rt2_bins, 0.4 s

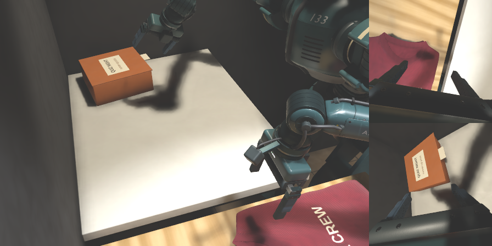R 504 -281 192, 45 -46 -76, -89 -12 -45, 100. L 408 378 140, 20 -15 -97, -2 -99 15, 110. Base. Camera 686 856 715, -19 -78 -59, -96 28 -6

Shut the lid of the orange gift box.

1 128 128 128 128 128 128 22 128 128 128 128 128 128 1 128 128 128
